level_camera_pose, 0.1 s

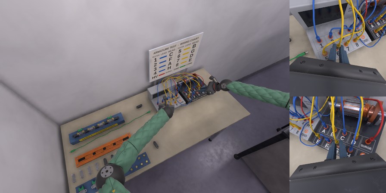R 431 970 726, -62 71 35, 50 1 87, 10. L 134 970 584, 12 71 70, 99 0 -17, 10. Base. Camera 1867, -3 82 57, 100 4 0
R608743432438571535550501587010 L533743396512571570599500483010 B500500500

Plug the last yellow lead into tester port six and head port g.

R607743432438571535550501587000 L533743396512571570599500483000
